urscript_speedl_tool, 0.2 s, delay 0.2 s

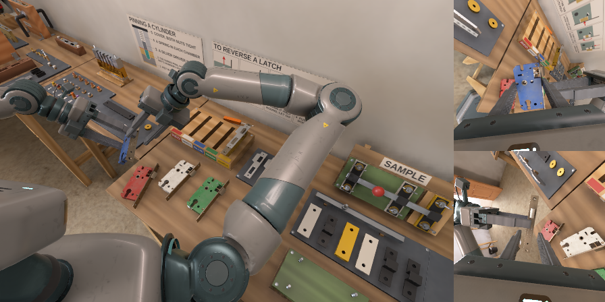R -266 499 457, -71 70 -6, 70 71 6, 44. L -325 539 479, 70 71 7, 71 -70 6, 69. Base. Camera 1537, -1 78 63, 100 1 0

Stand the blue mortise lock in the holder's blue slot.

speedl(in_tool([-0.001, 0.002, 0.061, 0.00, 0.00, 0.00]), a=5) # right
rq_move(168) # right
speedl(in_tool([0.000, 0.000, 0.000, 0.00, 0.00, 0.00]), a=5) # left
rq_move(138) # left
set_base([0.000, 0.000, 0.00])
